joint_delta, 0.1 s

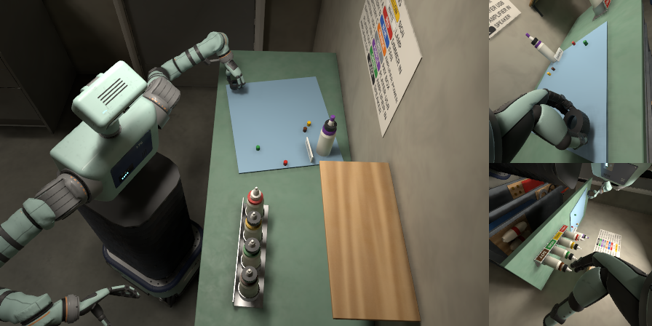R joints -30 78 53 122 146 -59 -95, 405 -376 248, 84 9 -53, -10 99 0, 81, tips 13 -10 103, 18 89 104, 3 90 105. L joints -36 33 74 102 124 -109 -17, 99 624 51, 0 0 -100, -100 8 0, 37, tips 13 -13 105, 20 -62 105, 5 -63 105. Torso joints 204. Base. Camera 792 -420 1306, -29 47 -83, 85 53 0

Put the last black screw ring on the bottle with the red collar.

R500500500500500500500500t500500500i500500500m500500500 L482534495563543496552485t501478496i499511498m500511497 B500500500
